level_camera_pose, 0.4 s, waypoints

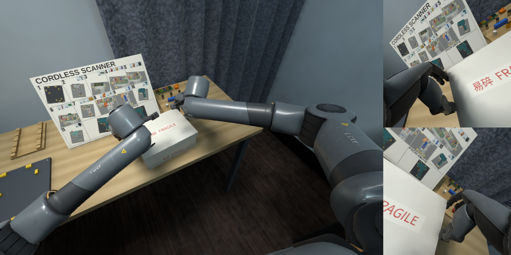R -35 522 560, 4 100 3, -44 -1 90, 35, tips 15 12 123, 27 83 125, 6 44 74, -13 40 66. L -235 517 407, -1 100 -1, 67 0 -74, 57, tips 14 -10 123, 27 -83 125, 6 -84 125, -13 -41 66. Base. Camera 611, 0 74 67, 100 0 0
R491631390504600503456499590035t500500500i500500500m500500500r500500500 L441629352499600499567500426057t500500500i500500500m500500500r500500500 B500500500

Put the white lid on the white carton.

R490630389504600503455499589037t501499500m500500499 L442629352499600499566500425059t503501500i500498500r500500499
